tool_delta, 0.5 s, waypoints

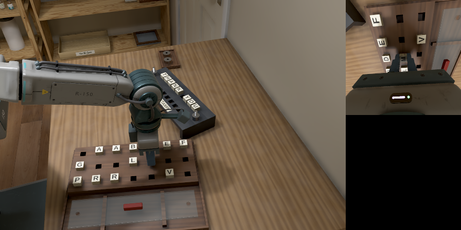R -73 647 541, 0 100 0, 9 0 -100, 19. Camera 697, -2 68 73, 100 2 0

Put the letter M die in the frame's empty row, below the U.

R544433444500500558490
